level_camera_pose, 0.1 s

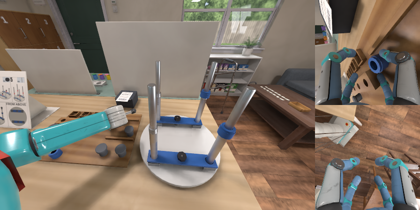R 456 -14 -112, 0 100 0, 85 0 -52, 47, tips 0 -30 123, 29 0 123, 0 30 123, -30 0 123. L -232 393 418, -40 65 65, 85 53 -1, 65, tips 0 40 123, 39 0 123, 0 -39 123, -39 0 123. Base. Head 32 36. Camera 1222, 0 59 81, 100 0 0
R614497222500600500585500448047t500500500i500500500m500500500r500500500 L442598354460565565585553499065t500500500i500500500m500500500r500500500 B500500500 E500500

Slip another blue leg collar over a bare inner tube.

R614497222500600500585500448046 L441600356461565565585553499065
